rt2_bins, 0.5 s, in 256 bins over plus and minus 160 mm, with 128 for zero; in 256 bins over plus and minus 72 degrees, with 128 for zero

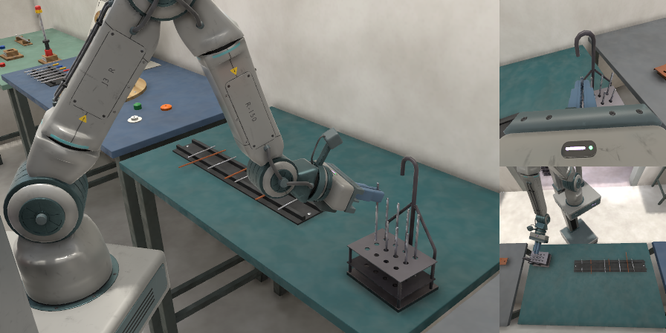R 342 -484 987, 55 -72 -43, -79 -61 0, 3. Base. Camera -561 -548 1522, 84 28 -46, 28 -96 -7

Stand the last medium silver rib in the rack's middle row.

0 128 127 106 128 128 128 243 128 128 128
